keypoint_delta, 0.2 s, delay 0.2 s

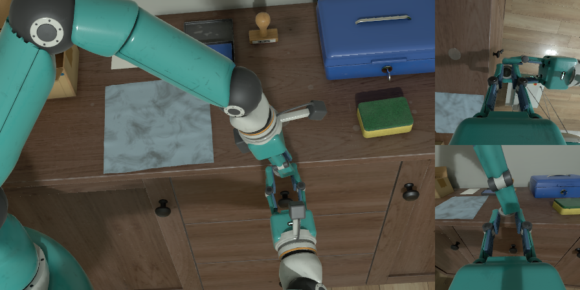R 28 1016 582, -11 1 99, 99 0 11, 30. L 32 981 586, 29 96 3, 12 0 -99, 16. Camera 1080, -7 84 54, 100 9 0

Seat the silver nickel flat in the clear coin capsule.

R501500499508499501491498499 L500501500501499492499499512
